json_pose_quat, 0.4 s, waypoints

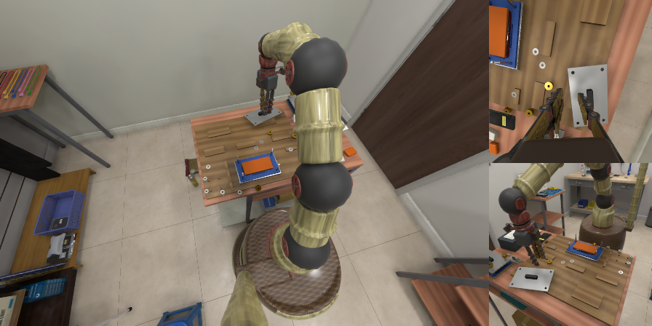R 664 -64 113, -17 0 -98, 94 30 -16, 32. Camera 42 177 761, 46 -10 -88, -21 -98 0
{"arm": {"position": [0.664, -0.064, 0.113], "rotation": [0.071, -0.589, -0.804, 0.049], "gripper": 0.032}}

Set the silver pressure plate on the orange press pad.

{"arm": {"position": [0.726, -0.084, 0.100], "rotation": [0.080, -0.563, -0.821, 0.060]}}
